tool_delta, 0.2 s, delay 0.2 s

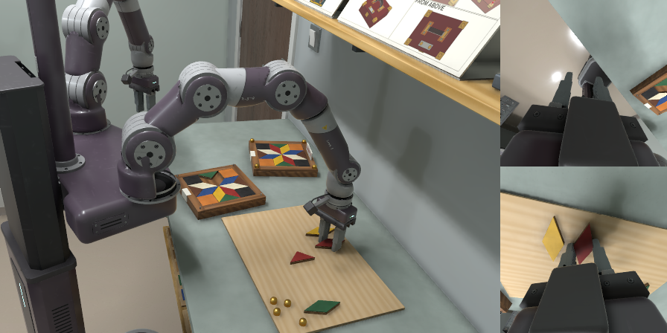R 256 734 957, 0 100 0, 67 0 -74, 34. L -318 597 1452, 1 100 1, 82 0 -57, 42. Base. Camera 756, 3 48 88, 100 -6 0

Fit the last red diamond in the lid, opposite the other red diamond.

R499500497499500500495 L500500500 B500500500
